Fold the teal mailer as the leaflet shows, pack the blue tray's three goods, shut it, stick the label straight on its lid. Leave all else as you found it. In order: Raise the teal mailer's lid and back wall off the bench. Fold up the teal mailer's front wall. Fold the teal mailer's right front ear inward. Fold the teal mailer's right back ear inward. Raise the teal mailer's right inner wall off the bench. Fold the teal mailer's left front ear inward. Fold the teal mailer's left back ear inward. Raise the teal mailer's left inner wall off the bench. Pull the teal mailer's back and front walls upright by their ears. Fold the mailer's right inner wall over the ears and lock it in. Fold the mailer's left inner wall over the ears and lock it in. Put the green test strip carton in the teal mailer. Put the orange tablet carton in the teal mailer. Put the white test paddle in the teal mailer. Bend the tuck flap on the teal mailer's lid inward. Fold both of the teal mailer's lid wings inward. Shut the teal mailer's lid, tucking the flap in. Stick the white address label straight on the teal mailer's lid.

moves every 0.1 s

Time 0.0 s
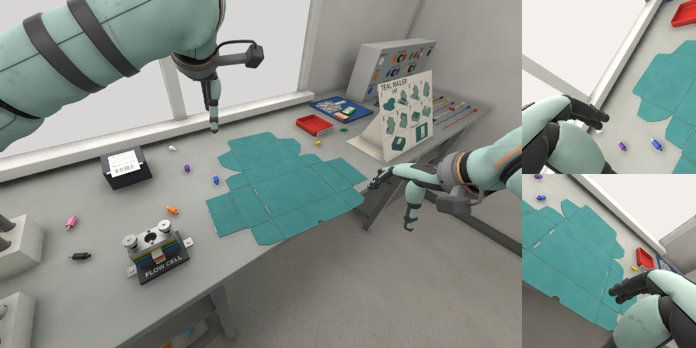C542 R565573313500600500478500598081t513490603i518589604m503590605e633550256 L479547345500600500522500402081t513510603i518411604m503410605e423530286 E487532

R499498498 L499498498
R499495498e500491497 L499495498e500488495
R500488498501500500500e500479493 L500488497e499468489
R500483497e500472492 L500482496501500500500e500460485
R499486497500500500500e500475495 L499485497e502468488
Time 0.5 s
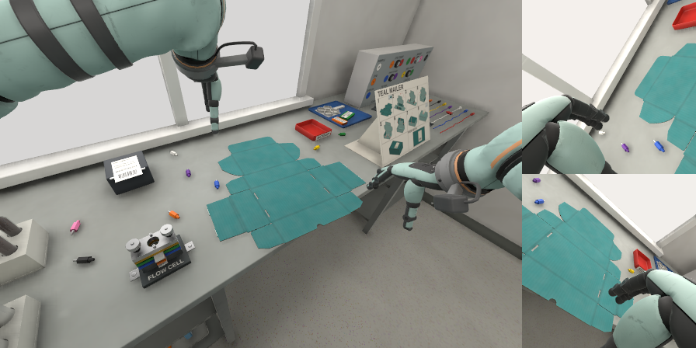C541 R564573315500600501478499598081t513490603i518589604m503590605e632547256 L478547347500600501522501402081t513510603i518411604m503410605e423523284 E487532

R499493499e499484499 L498494500e502481493
Le501494498
hold
hold
hold
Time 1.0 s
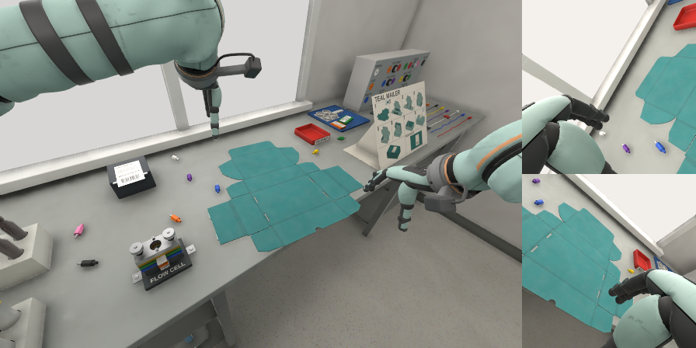C540 R564575316500600500478500598081t513490603i518589604m503590605e632545256 L478549349500600500522500402081t513510603i518411604m503410605e423519283 E487532

hold
B501496502
B504489506
B507480510
L503500502499500500500 B510472514
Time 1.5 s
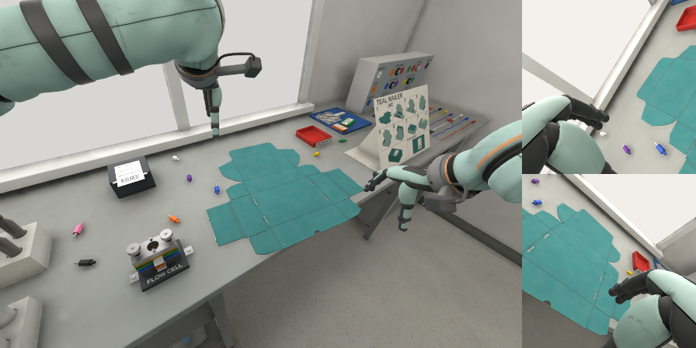C540 R564574317500600500478500598081t513490603i518589604m503590605e633546256 L478549349500600500522500402081t513510603i518411604m503410605e423520284 E487532

B513464517
B515457521
B518452524
B520447527
B521442529
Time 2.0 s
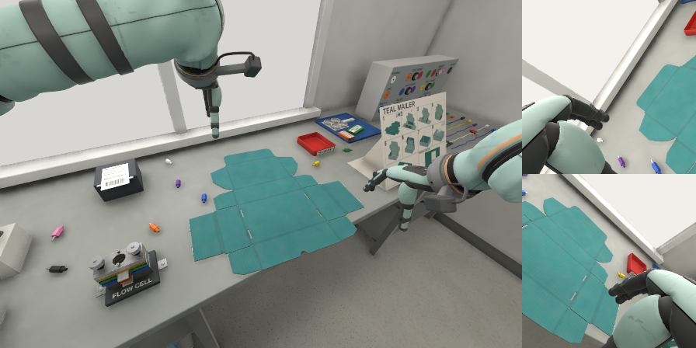C540 R564574317500600500478500598081t513490603i518589604m503590605e630546254 L478549349500600500522500402081t513510603i518411604m503410605e421520283 E487532

R500499500 B522439531
B524437532
B524435532
B524436532
B524437532
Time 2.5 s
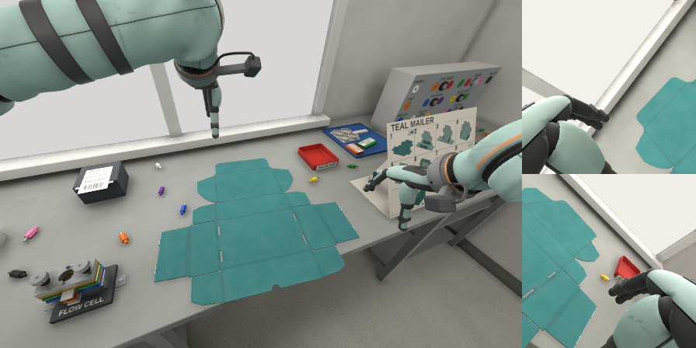C540 R564575316500600500478500598081t513490603i518589604m503590605e629546253 L478549349500600500522500402081t513510603i518411604m503410605e420520282 E487532

B522440530
B520444528
B519448526
B517453523
B515460520
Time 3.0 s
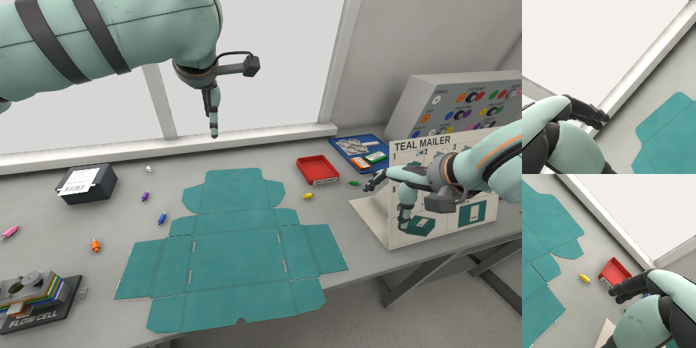C540 R563574316500600500478500598081t513490603i518589604m503590605e630545254 L477549349500600500522500402081t513510603i518411604m503410605e420519282 E487532

B512467517
B509475513
B506483508
B503492504
hold
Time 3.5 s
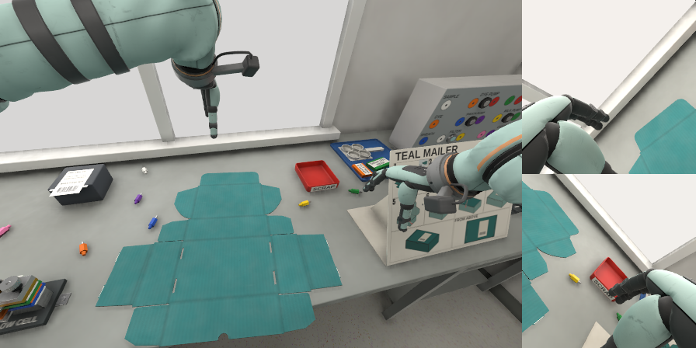C540 R563574316500600500478500598081t513490603i518589604m503590605e631545256 L477549348500600500522500402081t513510603i518411604m503410605e421519282 E487532

hold
hold
hold
hold
hold
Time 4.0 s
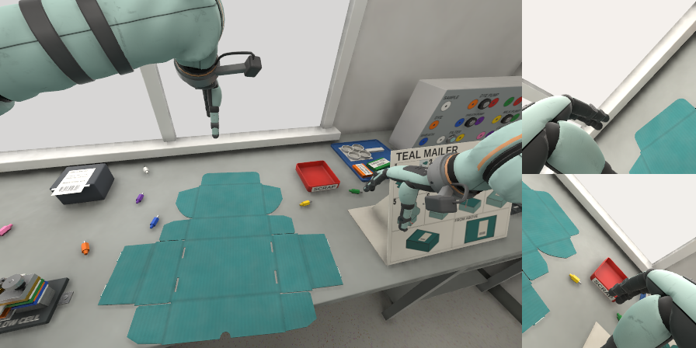C540 R564574316500600500478500598081t513490603i518589604m503590605e632546256 L478549349500600500522500402081t513510603i518411604m503410605e422519283 E487532

hold
hold
Lt501500500
Lt517490502i501494498m500497500
Lt542465496i502486493m500488497
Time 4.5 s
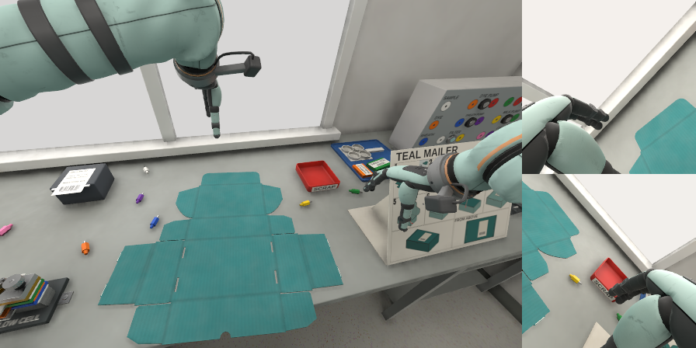C540 R564574316500600500478500598081t513490603i518589604m503590605e632546257 L478549349500600500522500402081t521507605i518409603m503409605e423519283 E487532

Lt550439481i504474483m500473491
Lt531423465i504474480m500467484
Lt498430461i503482485m500473484
Lm500489491
Lt485480488m500496496
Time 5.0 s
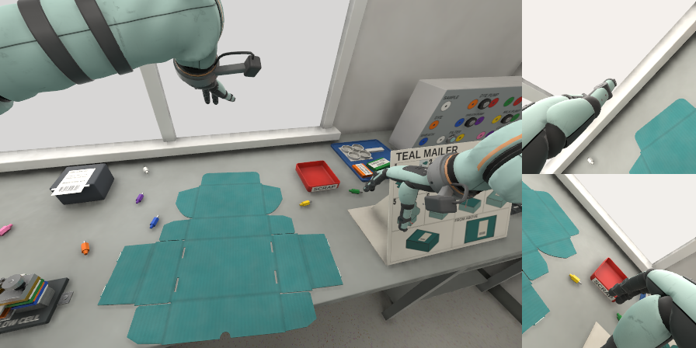C540 R564574316500600500478500598081t513490603i518589604m503590605e632546256 L478549349500600500522500402026t554418565i522384587m503374589e422519283 E487532

Lt492496499i497508507m500508506
Lt495511507i492532519m500539517
Lt489524511i492559520m500577502
Lt480535506i496564511m502579471
Lt473538496i499544502m502552461
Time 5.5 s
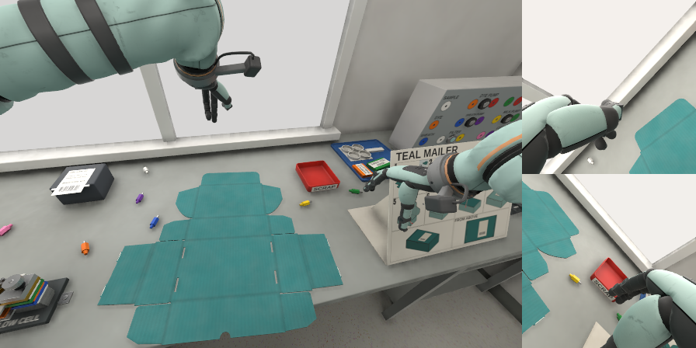C540 R564574316500600500478500598081t513490603i518589604m503590605e632546256 L478549349500600500522500402000t535440574i514443608m504455585e422519283 E487532

Lt479527496m502518470
Lt488515496i500508498
Li500504499m500501494
Lt498503499
L499503499500501500500t499501499i500503499
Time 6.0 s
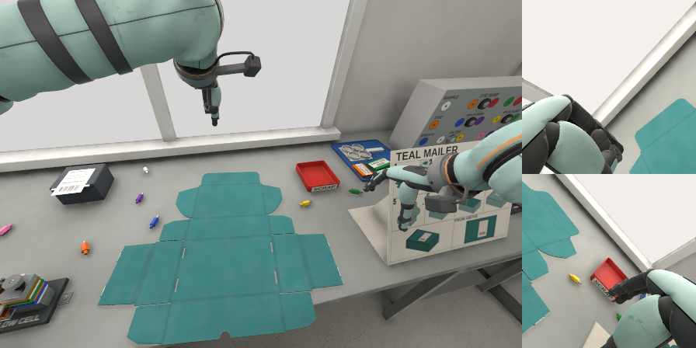C540 R564574316500600500478500598081t513490603i518589604m503590605e632546256 L478549349500600500522500402000t519462569i514458605m505463563e422519283 E487532

L499514499500504500500t499501499
L498527499499507500500t498500499
L497539499499511500500e485535507
L498549496500514500500e481547507
L499556491502517499500e477554503
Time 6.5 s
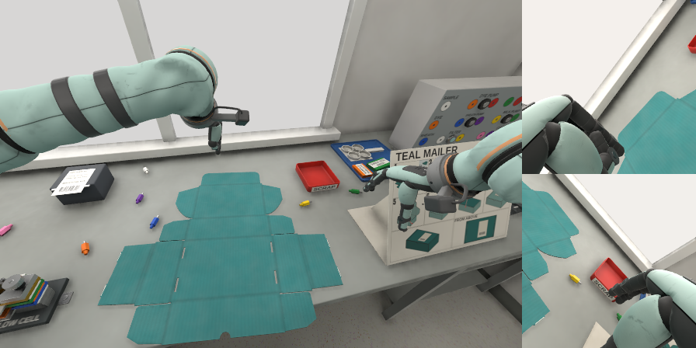C540 R564574316500600500478500598081t513490603i518589604m503590605e632546256 L477570348500600499502499400000t517462568i514460605m505463563e416534285 E487532

L500559485503519497500e474560497
L502558478505520495500e473565490
L502553472508520494500e473568482
L502546467510520493500e474568474
L502537464512518493500e477564466
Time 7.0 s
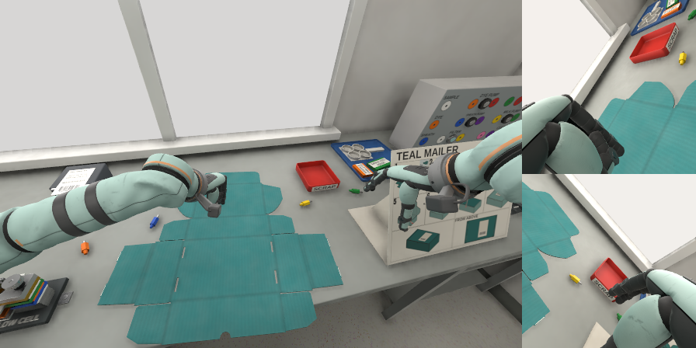C540 R564574316500600500478500598081t513490603i518589604m503590605e632546256 L479599335511599512466515407000t517462568i514460605m505463563e401569278 E487532

L500527463514515493500e480559460
L499518462515513493500e483552457
L498510464514510494500e486543457
L496503468513507495500e490534460
L496500473512505497500e492526464
